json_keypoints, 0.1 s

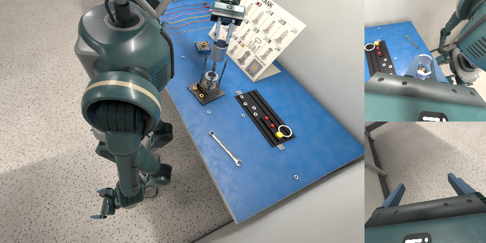R -183 -311 478, -82 -1 -57, -1 100 0, 110. L 328 127 1160, -14 -81 -57, -98 18 -1, 30. Base. Camera 165 -491 1568, 6 55 -84, 100 2 9
{"right": {"points": [-84.7, -309.7, 546.6, -182.1, -376.0, 477.7, -183.6, -246.0, 477.6]}, "left": {"points": [344.7, 224.5, 1228.4, 303.4, 131.6, 1160.0, 352.5, 122.7, 1160.6]}, "base": [0.0, 0.0, 0.000]}

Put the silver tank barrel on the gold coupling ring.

{"right": {"points": [-84.7, -309.6, 546.7, -182.2, -375.8, 477.9, -183.7, -245.8, 477.7]}, "left": {"points": [345.0, 224.6, 1188.2, 301.8, 131.9, 1120.0, 354.2, 122.4, 1120.5]}}
